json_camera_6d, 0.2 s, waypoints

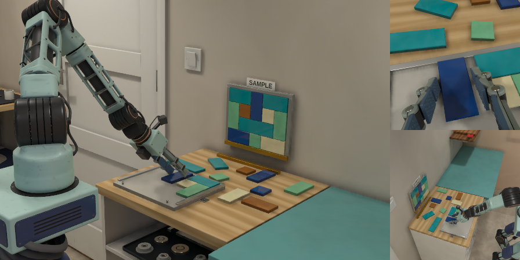R -63 129 1694, 52 60 60, 73 5 -68, 54. Base. Camera 640, 2 -96 -28
{"arm": {"position": [-0.063, 0.129, 1.694], "rotation": [0.439, -0.796, 0.417, 0.731, 0.046, -0.681], "gripper": 0.054}, "base": [0.000, 0.000, 0.000]}

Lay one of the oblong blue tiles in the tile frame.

{"arm": {"position": [-0.058, 0.129, 1.688], "rotation": [0.422, -0.797, 0.433, 0.724, 0.008, -0.689], "gripper": 0.054}, "base": [0.000, 0.000, 0.000]}
